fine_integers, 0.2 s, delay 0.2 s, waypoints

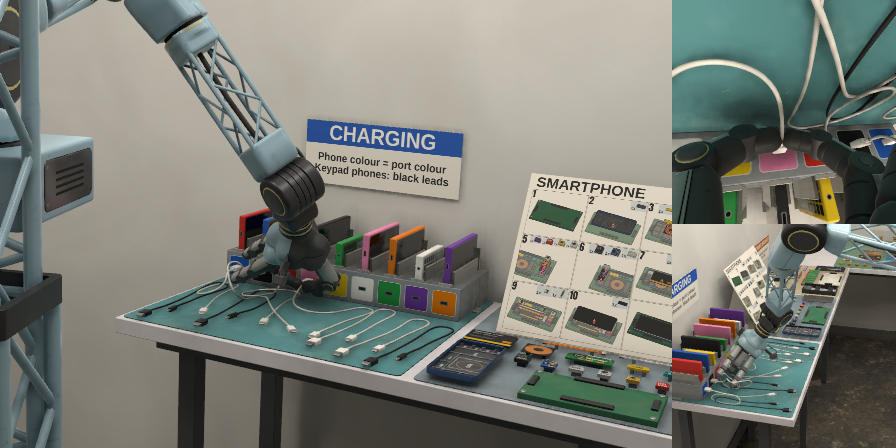R 762 -302 24, 63 1 -78, 19 97 16, 0, tips 0 -14 159, 30 123 158, 0 8 161, -30 124 157. Camera -938 -542 495, 97 10 -20, 12 -99 5
76220,-30164,2351,3003,24508,1144,0,0,-1398,15917,3035,12333,15828,0,830,16104,-3034,12436,15682

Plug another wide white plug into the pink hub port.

76306,-30098,2294,3008,24605,1155,0,0,-798,15517,3034,11933,16228,0,-70,15604,-3034,11836,16182
